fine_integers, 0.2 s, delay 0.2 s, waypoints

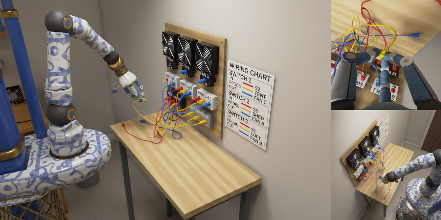R 411 209 184, 44 -12 -89, 6 99 -10, 5, tips 0 -21 145, 2 1 146, -7 1 147. Base. Camera 179 -1123 771, 23 87 -44, 96 -28 -4
41072,20892,18394,535,26720,-1586,493,0,-2138,14520,198,137,14583,-748,139,14745,0,0,0

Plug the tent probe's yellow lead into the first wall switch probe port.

49152,28326,20361,-4385,26031,-2848,4226,0,868,12623,-3497,-1962,10490,3358,-1962,10442,0,-1,-3
